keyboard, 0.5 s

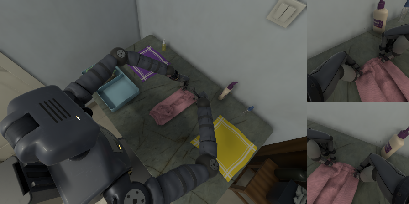R 275 860 448, -27 92 26, 76 4 65, 0, tips 17 40 125, 16 53 126, 6 43 72, -10 40 64, -21 39 58. L 211 860 527, 17 93 -33, -83 -5 -55, 0, tips 17 -38 125, 16 -53 126, 6 -44 70, -10 -40 62, -21 -40 56. Base. Camera 876, -2 90 44, 100 2 0

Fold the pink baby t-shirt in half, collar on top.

R> a1 r3 middle 0 0 -5 ring 0 0 -5 little 0 1 -3 L> a2 r3 middle 0 0 -5 ring 0 -1 -4 little -1 -1 -3
